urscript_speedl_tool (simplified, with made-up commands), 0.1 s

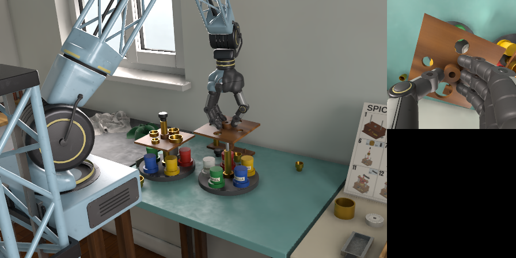R 85 486 1321, 0 100 0, -93 0 36, 26, tips 0 -25 176, 30 19 178, 0 25 179, -30 21 178. Camera 713, -2 36 93, 100 5 0

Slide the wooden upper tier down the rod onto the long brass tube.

speedl(in_tool([-0.005, -0.001, 0.016, 0.00, 0.00, 0.00]), a=5)
rq_move(236)
set_thumb([0.000, 0.000, 0.000])
set_index([0.000, 0.000, 0.000])
set_middle([0.000, 0.000, 0.000])
set_ring([0.000, 0.000, 0.000])
